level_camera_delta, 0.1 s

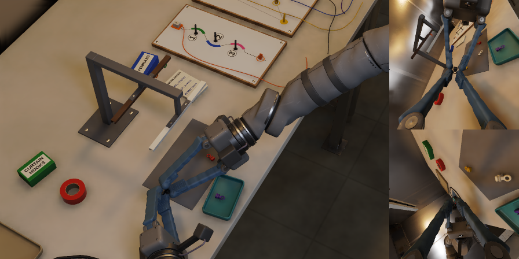R -101 1062 673, -83 37 -42, 47 87 -14, 13. L -124 1070 651, -13 22 97, 47 87 -14, 9. Camera 1142, -4 79 61, 100 5 0

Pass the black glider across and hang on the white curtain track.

R500501500500500500505 L500500500500500500497
